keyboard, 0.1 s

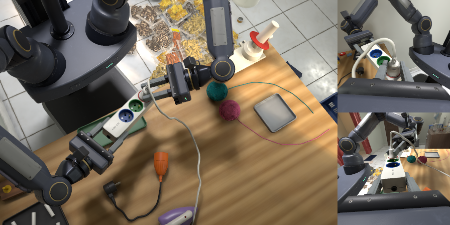R -87 770 250, 57 27 78, 80 4 -60, 54. L -4 754 360, -94 28 -20, -16 15 98, 32. Camera 960, 7 93 37, 100 -8 0

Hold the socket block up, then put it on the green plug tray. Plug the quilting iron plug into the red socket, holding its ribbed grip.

R> a5 f9 w1 k4 j2 x1 L> a4 f3 s1 i2 e1 l2 x32
